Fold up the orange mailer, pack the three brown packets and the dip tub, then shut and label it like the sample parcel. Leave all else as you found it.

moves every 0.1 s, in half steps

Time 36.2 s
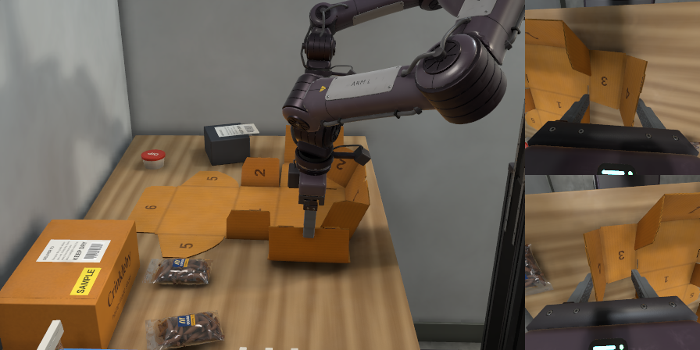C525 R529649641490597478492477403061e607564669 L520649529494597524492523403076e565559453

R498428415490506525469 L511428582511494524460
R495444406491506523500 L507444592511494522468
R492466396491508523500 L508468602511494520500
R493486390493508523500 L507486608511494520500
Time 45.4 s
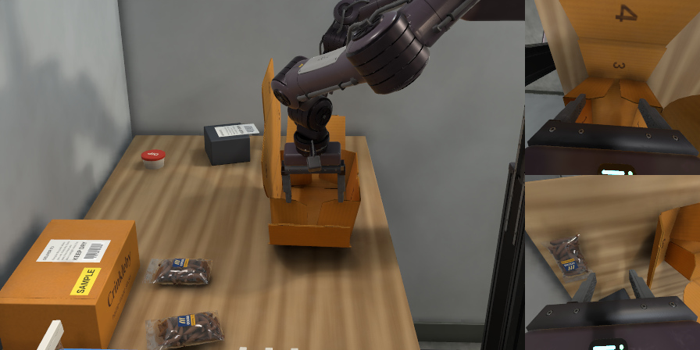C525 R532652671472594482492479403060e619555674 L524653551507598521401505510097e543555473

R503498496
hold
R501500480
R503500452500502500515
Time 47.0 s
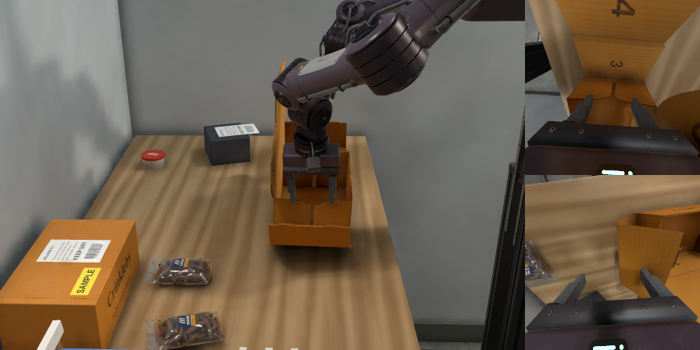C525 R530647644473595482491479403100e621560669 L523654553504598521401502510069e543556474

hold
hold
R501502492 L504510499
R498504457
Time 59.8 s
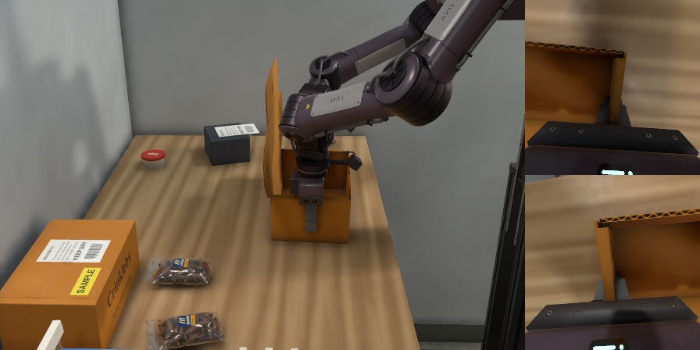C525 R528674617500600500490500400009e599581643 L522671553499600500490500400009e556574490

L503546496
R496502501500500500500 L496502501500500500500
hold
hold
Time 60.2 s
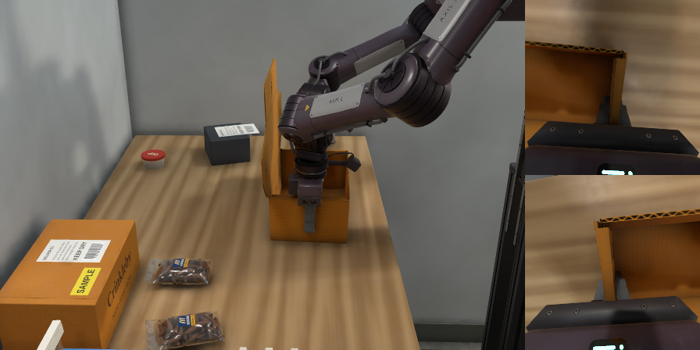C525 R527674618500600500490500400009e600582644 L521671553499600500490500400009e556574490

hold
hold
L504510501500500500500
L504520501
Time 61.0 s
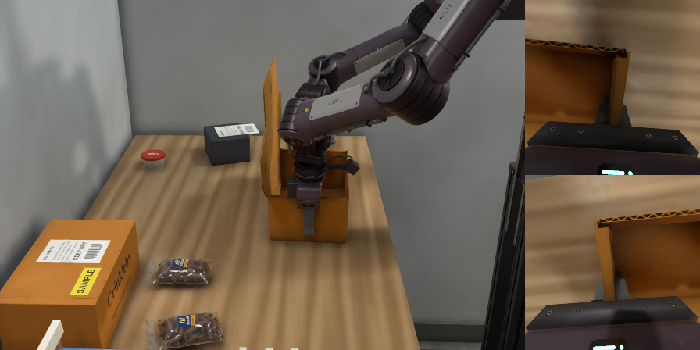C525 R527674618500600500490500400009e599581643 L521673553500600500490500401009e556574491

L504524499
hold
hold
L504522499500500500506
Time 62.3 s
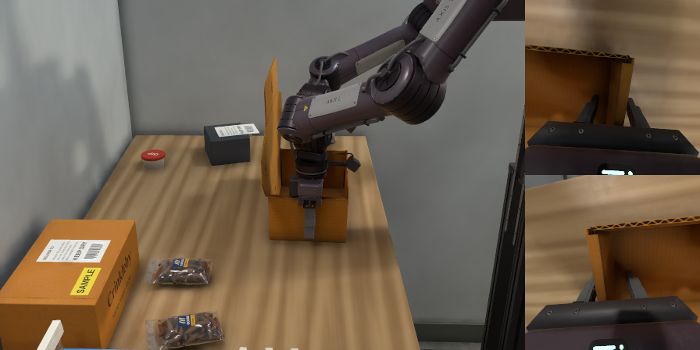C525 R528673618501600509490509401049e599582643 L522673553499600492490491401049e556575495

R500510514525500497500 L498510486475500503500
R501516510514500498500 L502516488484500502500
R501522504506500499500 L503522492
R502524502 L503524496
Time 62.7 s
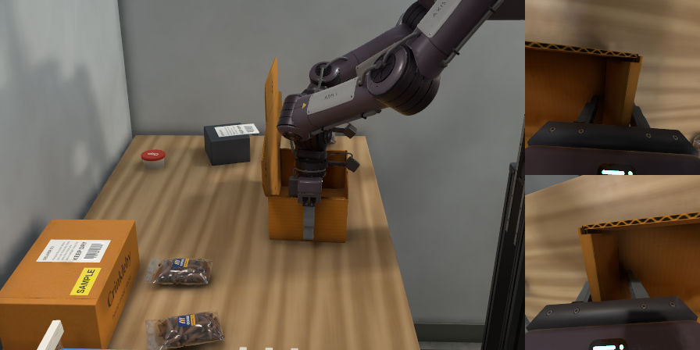C525 R528674620502598521490521403049e595581643 L521674551498598480490480403049e555574502

R502518500 L503518496
R502498498 L503496496
R502478500 L503478496e497498490
R500476500 L503478496
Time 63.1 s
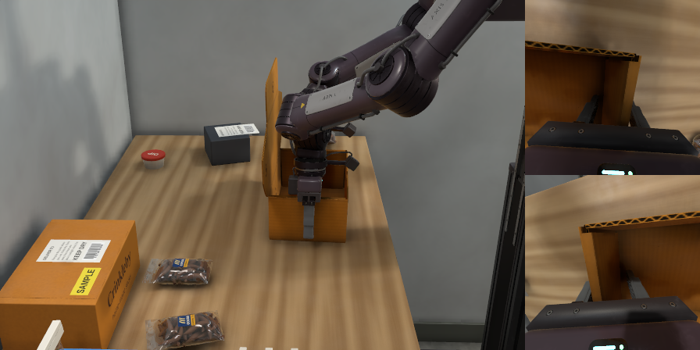C525 R528672620503598521491521403049e597582643 L521672551498598479490479403049e555574501

L505486497
hold
R504496499 L504498499
hold
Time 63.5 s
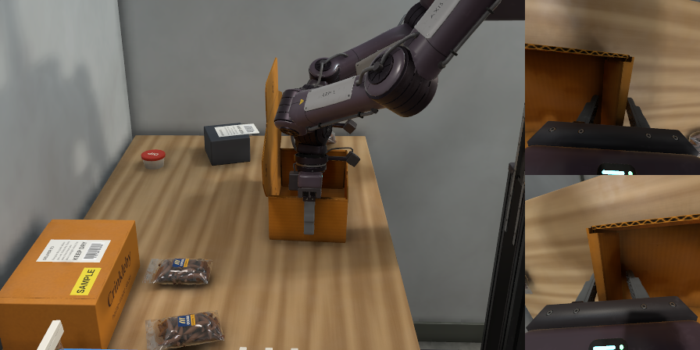C525 R528671620503598521490521403049e598582643 L521670551498598479490479403049e555574501

hold
R498500498 L500502498
R499500496
hold
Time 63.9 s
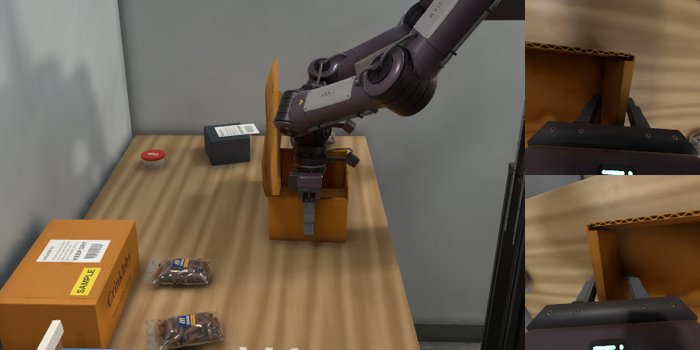C525 R528671620503598521490521403049e597582643 L521671551498598479490479403049e555574501

L502500498
hold
R502500498
R502490498495500507535 L500490500507500507535
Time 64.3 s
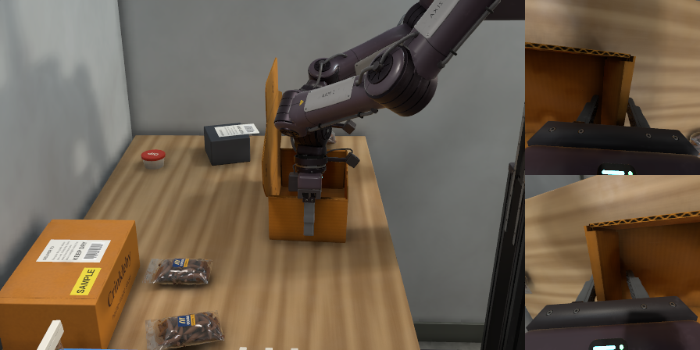C525 R528671619502598521490521403049e597582643 L521671551497598480491480403049e555574501

R500470498485498522500 L497470504519504521500
R503452496477496533500 L499454506526506530500
R505432495472498540500 L503434505534504533500
R502414498468500542500e566430588 L504414501542502534500
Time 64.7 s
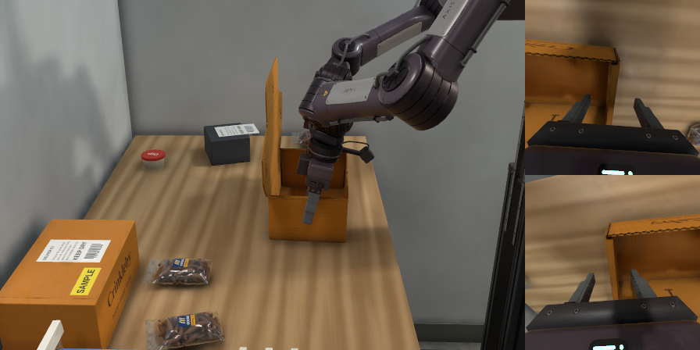C525 R528659619476597503489500401072e609574657 L520659552475597502490500400084e557572480

R503414523471498532500e551424580 L502420472535498525500
R503434563484494512500e527432564 L494448424519494507500
R505458596494492497500e505440551 L487468393507494495500
R505472610499492492500e494444546 L486476383503492492500
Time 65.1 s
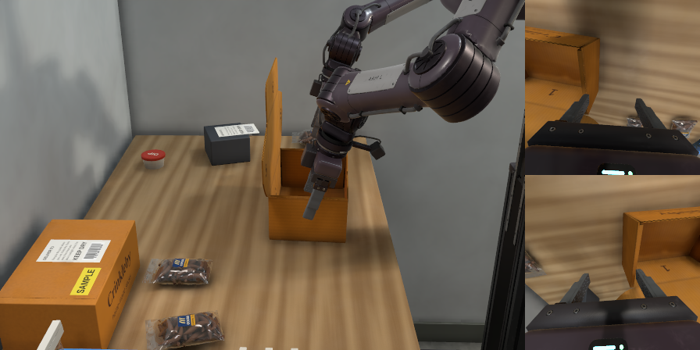C525 R529645635469595491494489401084e617558672 L519647535470595514494512401084e562560456

R508488612504494488500e487454537 L486478385503492492500
R512504615510498485500e479470523 L484478385503492492500
R512516615517498482500e470484514 L469484389499492494500
R510524613517500480500 L446498397492492497500
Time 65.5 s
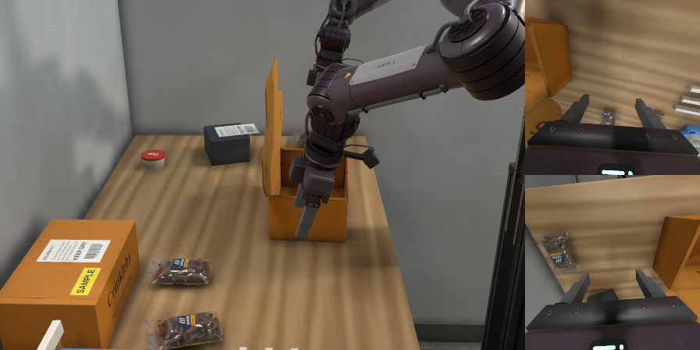C525 R531647660480598498496497400084e613550678 L513644510474596512501512401084e568548443

R508528612517500478500 L424510408488490502500
R508528614519500476500 L410518421483492504500
R509526610517502478500 L405522428483492504500e458510528
R510522600515500482500 L405520430483490504500e455510534
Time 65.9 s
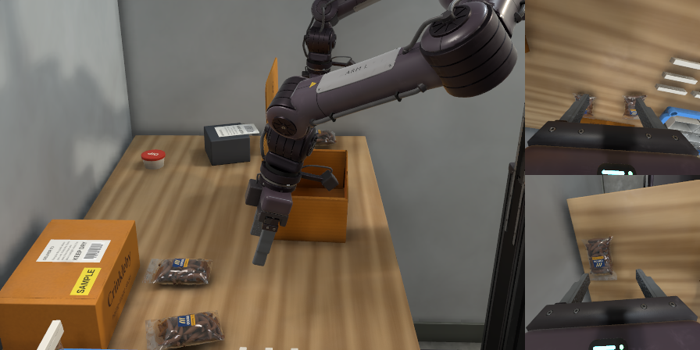C525 R533654685497599510496510401084e605552678 L492648493472596499508501400084e563548445

R510516574512498488500 L405520428483492504500e454512540
R508506531 L407520428483492504500e451514548
L411520431483492506500e450514554
R502496498 L414518433485492506500e449512558
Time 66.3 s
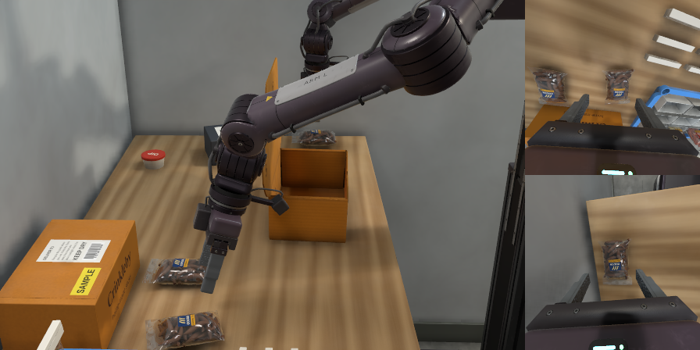C525 R534655692501599514497514401084e601553678 L471653478469594486514489402084e553550455

L436512451489494505500
L473504478
hold
hold
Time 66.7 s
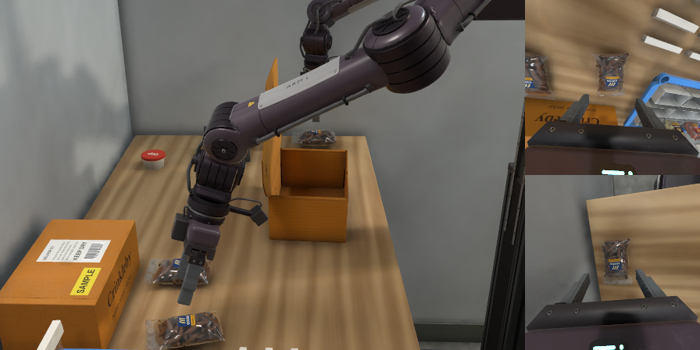C525 R534655692501599514497514401084e601553678 L464654474469593482516486402084e548551461

hold
hold
hold
hold
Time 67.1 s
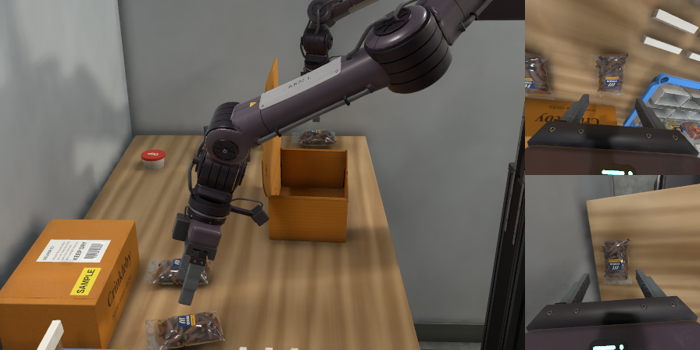C525 R534655692501599514497514401084e601553678 L464654474468593482516486402084e548551461

L504500499
hold
hold
hold
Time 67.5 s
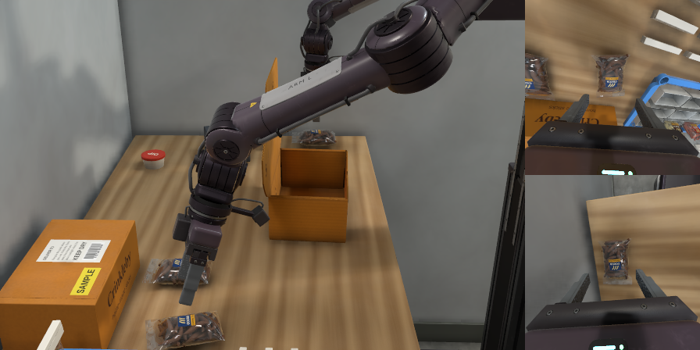C525 R534655692501599514497514401084e601553678 L465654474468593482516486402084e548551461

R498538500500504500500 L503538496500498500500
R495576503500506502500 L503576492
R496582501500504502500 L503582496500498500500
R498566502 L500566498
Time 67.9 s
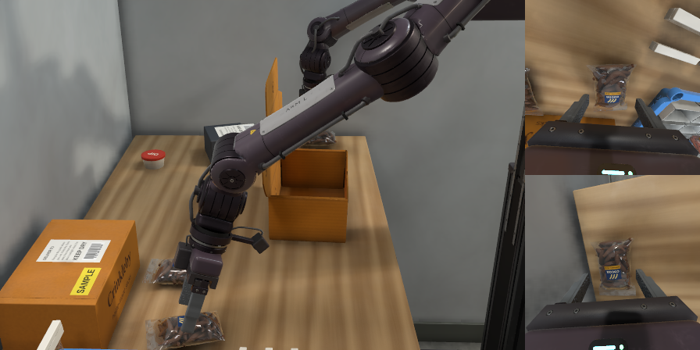C525 R533670693501599514494514401084e597559673 L464669473469593481517486403084e546557470

R502548498 L504548501
R505530497 L504530499
R504514499 L504514499
R502502498500500500497 L504502499500500502497
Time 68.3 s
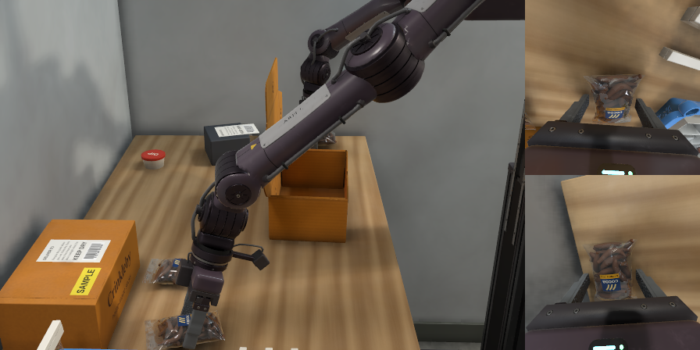C525 R533676693501599514494514401084e594563669 L464675473469593481517486403084e544561481

hold
hold
R502498498
R502498498502500500497 L504498501500500500497
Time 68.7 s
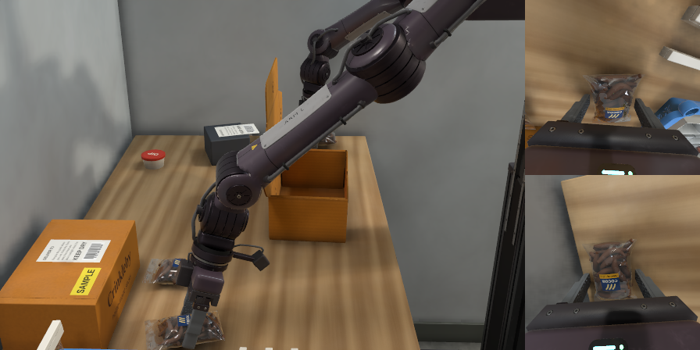C525 R533676693501599514494514401079e594563669 L464675472468593481518486403078e545561480

hold
R502498498500500500497 L504496501500500500497
hold
R502498498500500500497 L504496499500500500497
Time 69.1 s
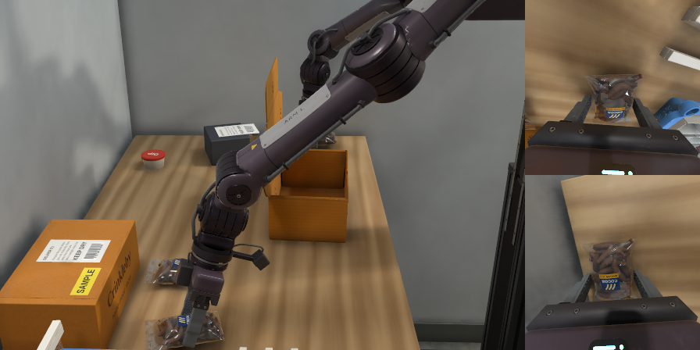C525 R533676692501599514494514401073e594563669 L464675473468593481518486403072e544561481

hold
R502496498500500500497 L504498499500500500497
hold
R502498498500500500497 L504496501500500500497
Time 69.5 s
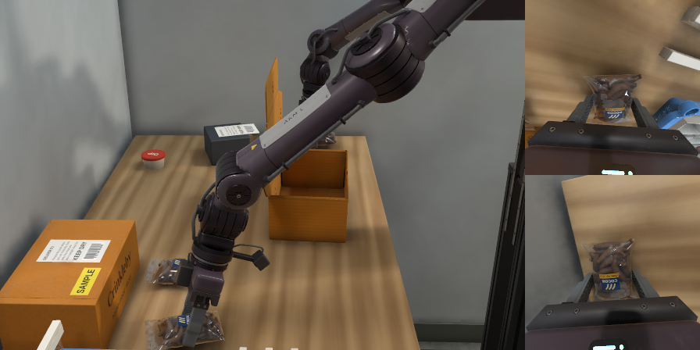C525 R533676693501599514494514401067e594563669 L464675473469593481518486403066e544561481

hold
R502498498500500502497 L504496499502500500497
hold
R502498498500500500497 L504498499500500500497
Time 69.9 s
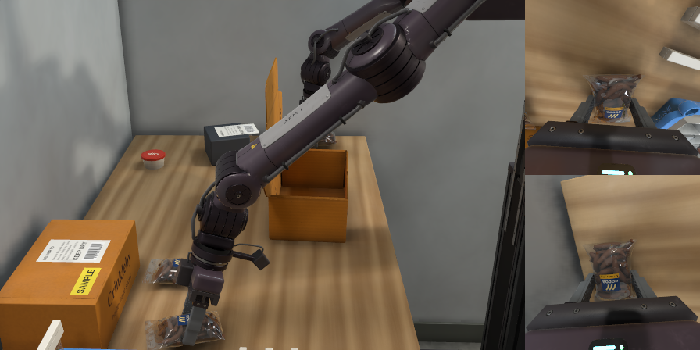C525 R533676693500599514494514401062e594563669 L465675473469593481518486403061e544561480

hold
R502498498500500500497 L502496498500500500497
hold
R502496498502500500497 L504498501500500502497
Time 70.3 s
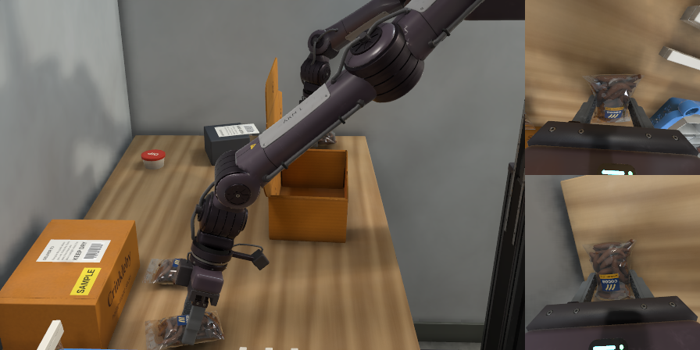C525 R533676693501599514494514401056e594563669 L464675473469593481518486403055e544561481

hold
R502498498500500500497 L506498499500500500497
hold
R500498498500500500497 L504496499500500500497
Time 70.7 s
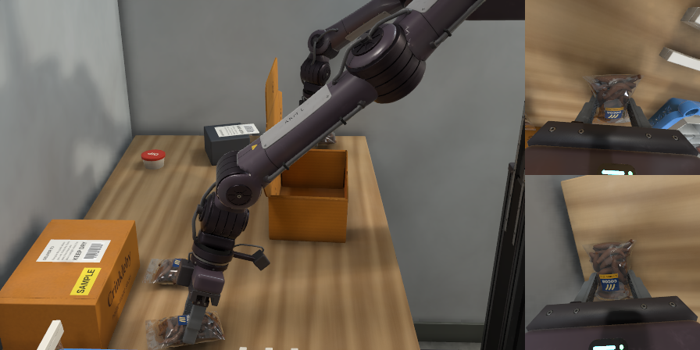C525 R533676692501599514494514401051e594563669 L465675473469593481518486403050e545561481

hold
R502498498500500500497 L504498499500500500497
hold
R502498498500500500497 L502496498500500500497
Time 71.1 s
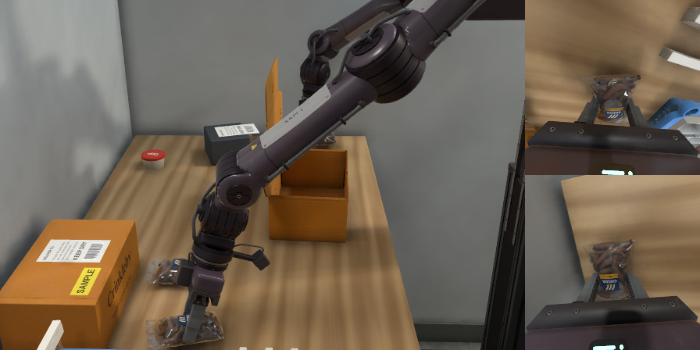C525 R533676693501599514494514401046e594563669 L465675473469593480518485403045e545561481

hold
R502498498500500500497 L504496501502500500497
hold
R502492498 L504494499
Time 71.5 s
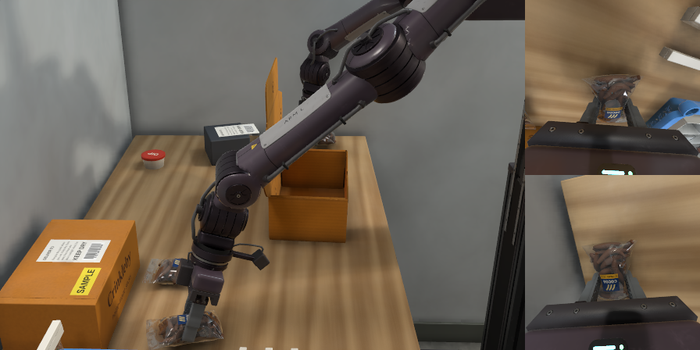C525 R533676692501599514494514401043e593563669 L464675473469593481518486403042e545561480

R502468498 L504470499
R502440498 L504440499
R503412494 L506410499e513456419
R504392488 L512392504e513450421
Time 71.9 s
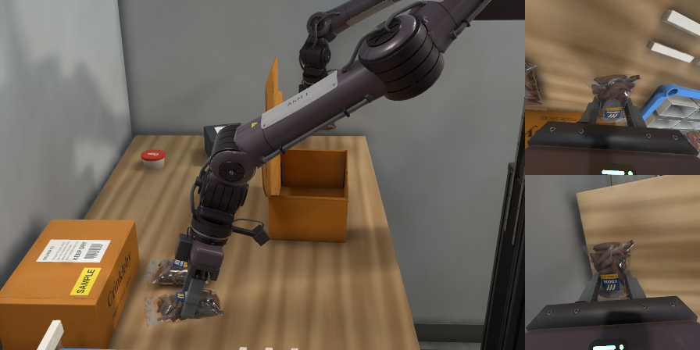C525 R533661692501599514494514401043e598558674 L465660473468593481518486403042e547555466

R502400460497502508500 L535402523506504499500e526458427
R499420423492502513500 L564424547512506498500e542470433
R497448395488502516500 L588454563514508498500e546480446
R495470380485502518500 L599478573517510496500
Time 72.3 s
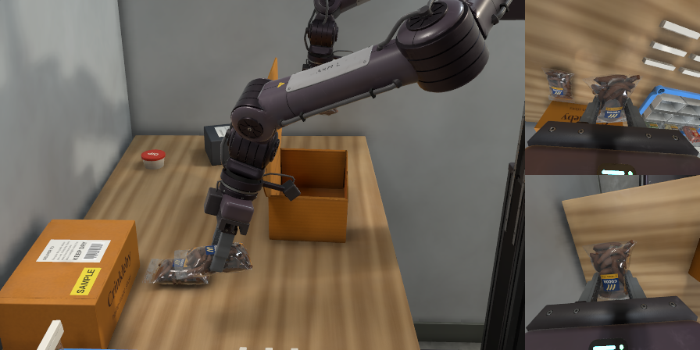C525 R532646674491599508492507401043e607550679 L480646484469594490512494401042e556547450

R496482374483500520500 L602490577519510495500
R496484374481500520500 L602490577519508495500
R495484378481502518500 L602490577519508497500
R495484390486502516500 L600488579517508496500
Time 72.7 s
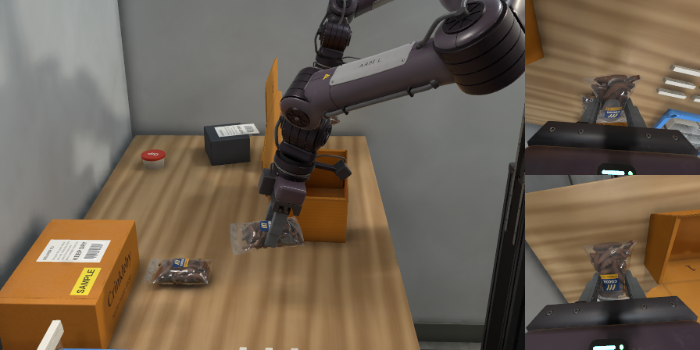C525 R530643647477597495491493401043e614552677 L503643500472596505506507400042e566546443

R498488429490500511500 L591490588515510496500e513504496
R502496474 L573492599512510498500e496516512
L549496610506508501500e481536532
L528498619499506504500e464552554
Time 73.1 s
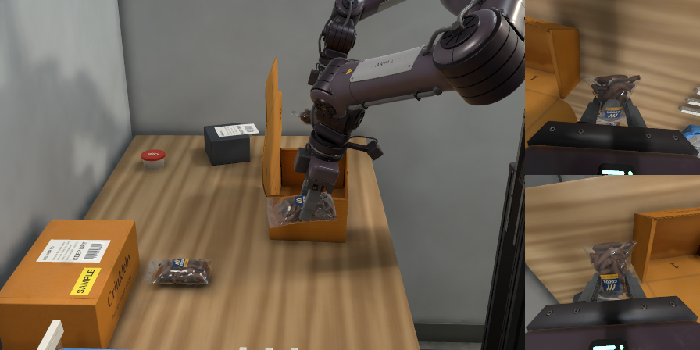C525 R530642640474596493491490401043e615554675 L517642523473595513500514401042e566550445

L515498623497508506500e456556571
L509498622497508506500e458556581
L513500621497506506500e461554589
L514498619497506506500e466548596
